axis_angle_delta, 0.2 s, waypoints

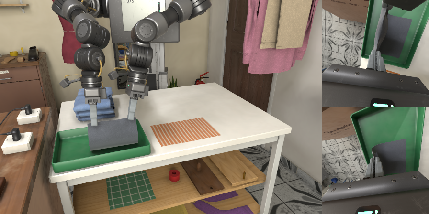R 697 -120 946, 20 0 -98, -92 -33 -19, 2. L 656 -2 948, 26 -18 -95, -92 -33 -19, 2. Base. Camera 1400 148 1313, -91 -6 -41, -5 100 -2

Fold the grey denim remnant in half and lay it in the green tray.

right position: 0.6 0.3 -0.6; rotation: -0.10 -0.87 -0.48 1.0; gripper: 0.0
left position: 0.6 0.2 -0.7; rotation: 0.05 -0.99 -0.09 0.4; gripper: 0.0
base: 0.0 0.0 0.0
